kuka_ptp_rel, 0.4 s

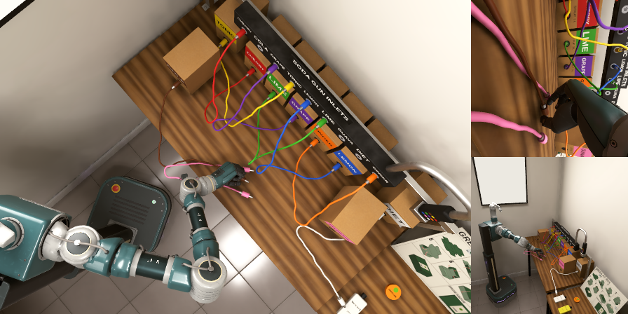R joints 69 88 -114 119 -4 -72 69, 385 -508 20, -3 -72 -69, 98 -14 11, 14, tips 15 26 125, 15 67 126, 6 44 74, -10 41 66, -21 40 59. Torso joints 729. Base. Camera 343 -493 1338, 8 2 -100, 33 -94 1

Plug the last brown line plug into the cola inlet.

PTP_REL {A1 -0.21, A2 -0.10, A3 -0.08, A4 -0.35, A5 -0.19, A6 0.25, A7 0.31}
GRIP(14.5)
